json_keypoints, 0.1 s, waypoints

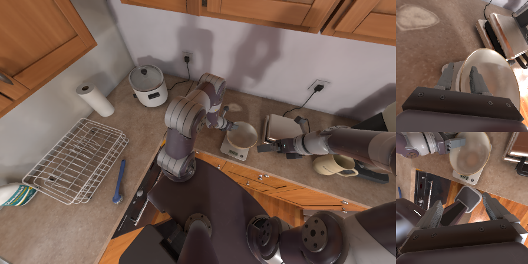R 350 -64 297, 1 41 -91, 70 -66 -29, 94. L 500 149 84, 66 -39 -64, -23 -92 33, 39. Camera -6 42 820, 38 31 -87, 63 -78 0
{"right": {"points": [349.2, -112.8, 406.2, 310.4, -26.6, 312.9, 390.0, -101.4, 280.3]}, "left": {"points": [420.7, 195.8, 160.1, 493.7, 121.6, 93.3, 507.2, 175.9, 74.1]}}

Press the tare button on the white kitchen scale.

{"right": {"points": [348.9, -112.4, 406.4, 310.2, -26.1, 313.1, 389.8, -100.9, 280.5]}, "left": {"points": [419.5, 198.1, 160.0, 492.4, 122.9, 94.4, 505.9, 176.8, 74.2]}}
